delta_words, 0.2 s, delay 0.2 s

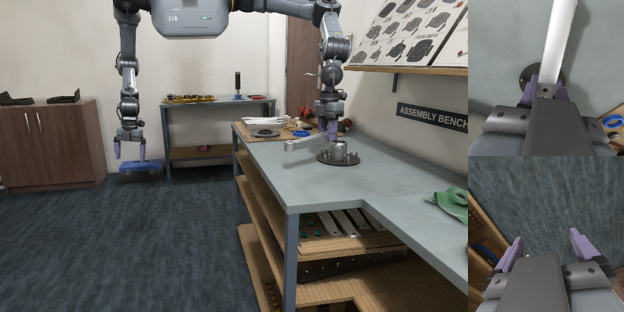R -449 373 1200, -11 99 -5, -99 -10 6, 94. L 320 263 1027, 0 100 0, -50 0 87, 34. Base. Camera 363, -1 30 95, 100 3 0

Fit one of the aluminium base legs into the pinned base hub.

R right 0 L left 1 down 45 tipaway 0 close 34 B500500500
